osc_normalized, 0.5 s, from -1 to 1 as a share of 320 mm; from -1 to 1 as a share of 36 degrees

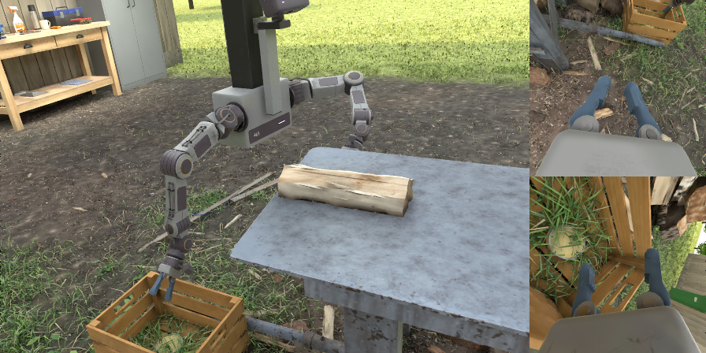R 100 -660 243, 14 -76 -63, 12 -62 77, 72. L 371 57 452, 0 -82 -57, -100 0 0, 20. Base. Camera 1131 -1254 1137, -60 68 -42, 77 63 -10

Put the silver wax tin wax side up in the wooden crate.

[-0.003, 0.025, 0.181, -0.095, -0.024, -0.007, -0.99, 0.000, 0.000, 0.000, 0.000, 0.000, 0.000, 0.45, 0.000, 0.000, 0.000]
